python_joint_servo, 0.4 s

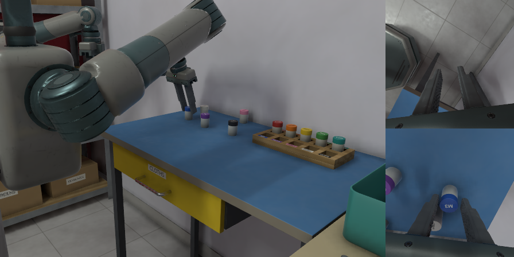R joints 114 -8 -115 73 104 -67 77, 676 153 823, 31 0 -95, -1 100 0, 43. L joints 119 77 -94 123 109 -106 -2, 422 432 907, 0 0 -100, 77 64 0, 30. Torso joints 486. Base. Camera -170 -836 1155, 63 72 -30, 75 -66 1
right.servo_j([1.983, -0.144, -2.005, 1.274, 1.809, -1.175, 1.343])
right.gripper.move(0.043)
left.servo_j([2.079, 1.343, -1.641, 2.147, 1.904, -1.857, -0.029])
left.gripper.move(0.030)
torso.move(0.486)
base.move(0.000, 0.000, 0.000)

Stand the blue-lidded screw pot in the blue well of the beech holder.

right.servo_j([1.983, -0.144, -2.005, 1.273, 1.810, -1.177, 1.341])
right.gripper.move(0.041)
